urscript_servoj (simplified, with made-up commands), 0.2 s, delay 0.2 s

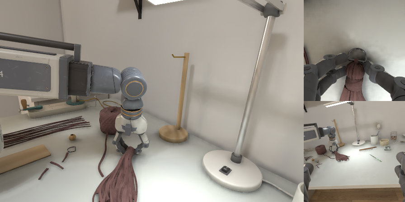R joints 11 91 115 82 -109 6, 541 -33 283, -14 98 -14, 98 12 -13, 126, tips 0 -75 146, 12 74 147, -12 74 147. L joints 63 84 22 -14 -82 158, 198 598 20, -20 14 -97, 77 64 -7, 20, tips 0 20 145, 12 -18 146, -12 -17 146. Torso joints 545. Camera 588 307 349, -69 66 -31, 68 73 6
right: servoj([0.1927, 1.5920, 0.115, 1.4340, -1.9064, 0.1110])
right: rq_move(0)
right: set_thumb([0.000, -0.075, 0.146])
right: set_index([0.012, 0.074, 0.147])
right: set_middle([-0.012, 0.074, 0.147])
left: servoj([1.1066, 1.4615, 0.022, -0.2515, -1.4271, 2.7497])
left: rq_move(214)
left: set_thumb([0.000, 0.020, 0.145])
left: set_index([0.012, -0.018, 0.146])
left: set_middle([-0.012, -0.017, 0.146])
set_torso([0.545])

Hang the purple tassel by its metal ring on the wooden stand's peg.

left: servoj([1.1134, 1.4729, 0.020, -0.2426, -1.4313, 2.7318])
left: rq_move(244)
left: set_thumb([0.000, 0.012, 0.142])
left: set_index([0.012, -0.010, 0.144])
left: set_middle([-0.012, -0.010, 0.144])
